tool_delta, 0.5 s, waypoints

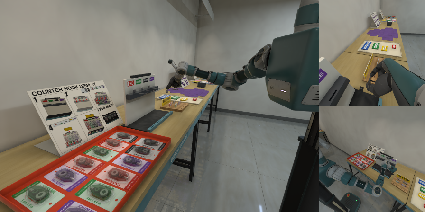R 72 201 1186, -58 78 22, 43 7 90, 9, tips 15 29 124, 15 62 125, 7 45 63, -10 42 56, -22 42 51. Base. Camera 400, 1 28 96, 100 -2 0

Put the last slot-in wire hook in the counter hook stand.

R591438494505496503491t502518494i503483494m500500500r500500500l500500500 B500500500
